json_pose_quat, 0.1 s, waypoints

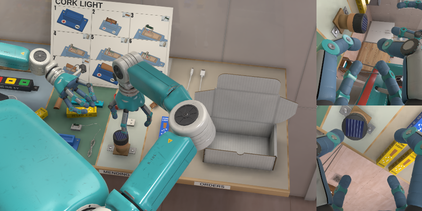R 403 46 150, 0 1 -100, 49 -87 -1, 84, tips 0 -49 123, 49 0 123, 0 49 123, -49 0 123. L 364 201 125, 15 -94 -31, 73 -11 68, 33, tips 0 23 123, 23 0 123, 0 -23 123, -23 0 123. Base. Camera -279 -766 1320, 48 49 -72, 72 -69 1
{"right": {"position": [0.403, 0.046, 0.150], "rotation": [0.004, -0.967, -0.253, -0.003], "gripper": 0.084, "thumb": [0.000, -0.049, 0.123], "index": [0.049, 0.000, 0.123], "middle": [0.000, 0.049, 0.123], "ring": [-0.049, 0.000, 0.123]}, "left": {"position": [0.364, 0.201, 0.125], "rotation": [0.559, 0.723, 0.363, -0.180], "gripper": 0.033, "thumb": [0.000, 0.023, 0.123], "index": [0.023, 0.000, 0.123], "middle": [0.000, -0.023, 0.123], "ring": [-0.023, 0.000, 0.123]}, "base": [0.000, 0.000, 0.000]}

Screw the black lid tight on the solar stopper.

{"right": {"position": [0.405, 0.041, 0.158], "rotation": [0.003, -0.967, -0.253, -0.003], "gripper": 0.085, "middle": [0.000, 0.050, 0.122], "ring": [-0.049, 0.000, 0.124]}, "left": {"rotation": [0.557, 0.725, 0.362, -0.179], "middle": [0.000, -0.024, 0.123]}}
